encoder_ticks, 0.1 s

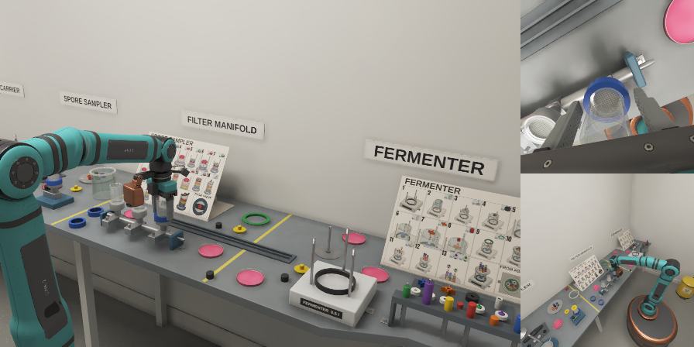R joints -26 -11 115 0 75 -159, 491 211 114, 0 0 -100, 10 -100 0, 70. Base. Camera -167 -1050 745, 62 72 -33, 76 -64 3
1751,1928,3358,2047,2906,235,70,0,0,2048

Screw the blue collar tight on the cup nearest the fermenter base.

1750,1928,3357,2047,2908,146,30,0,0,2048
